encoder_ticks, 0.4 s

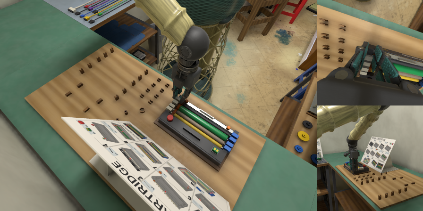R joints 112 4 59 102 -72 -59 -85, 622 183 69, 1 0 -100, 15 99 0, 21. Torso joints 619. Camera 986 290 585, -45 -26 -85, -51 86 1
3317,2098,2721,3209,1224,1382,1085,21,619

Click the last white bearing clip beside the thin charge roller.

3317,2098,2720,3209,1224,1382,1085,36,619
